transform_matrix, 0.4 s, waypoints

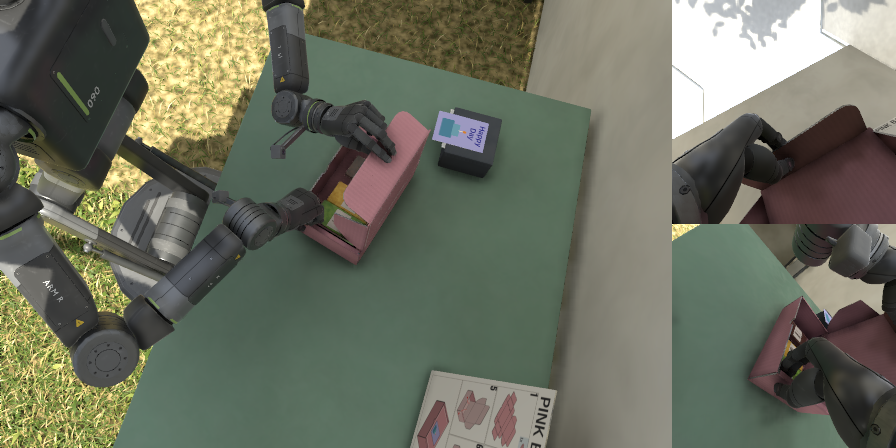R 404 -30 66, 23 -6 -97, 31 95 2, 5, tips 15 37 124, 23 56 125, 6 57 125, -10 43 56, -22 42 51. L 529 79 255, 95 -25 -21, -20 5 -98, 0, tips 16 -38 124, 25 -51 126, 7 -51 125, -10 -43 56, -22 -42 51. Base. Camera 544 -383 1153, -7 32 -94, 96 29 3
right matrix: -0.922 0.308 0.234 0.404 0.303 0.951 -0.057 -0.030 -0.240 0.019 -0.971 0.066; gripper: 0.005; thumb: 0.015 0.037 0.124; index: 0.023 0.056 0.125; middle: 0.006 0.057 0.125; ring: -0.010 0.043 0.056; little: -0.022 0.042 0.051
left matrix: -0.258 -0.200 0.945 0.529 -0.966 0.048 -0.254 0.079 0.006 -0.979 -0.205 0.255; gripper: 0.000; thumb: 0.016 -0.038 0.124; index: 0.025 -0.051 0.126; middle: 0.007 -0.051 0.125; ring: -0.010 -0.043 0.056; little: -0.022 -0.042 0.051
base: 0.000 0.000 0.000

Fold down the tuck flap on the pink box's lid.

right matrix: -0.922 0.309 0.233 0.404 0.304 0.951 -0.058 -0.030 -0.239 0.017 -0.971 0.065; gripper: 0.000; thumb: 0.017 0.054 0.118; index: 0.022 0.050 0.122; middle: 0.005 0.048 0.121; ring: -0.010 0.043 0.055; little: -0.021 0.042 0.051
left matrix: -0.260 -0.168 0.951 0.527 -0.966 0.044 -0.256 0.080 0.002 -0.985 -0.174 0.229; thumb: 0.017 -0.054 0.118; index: 0.021 -0.041 0.122; middle: 0.005 -0.043 0.122; ring: -0.010 -0.042 0.056; little: -0.022 -0.042 0.050
